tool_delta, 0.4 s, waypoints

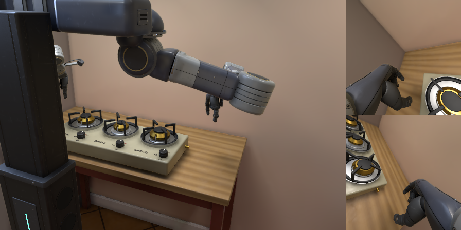R 176 418 1053, 0 100 0, -24 0 97, 40, tips 15 9 124, 15 85 126, 6 43 74, -10 40 66, -21 39 60. L -518 416 1277, 0 100 0, 32 0 -95, 31, tips 15 -15 125, 15 -78 125, 6 -44 74, -10 -41 66, -22 -39 59. Base. Camera 637, 1 37 93, 100 -3 0

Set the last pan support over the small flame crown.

done
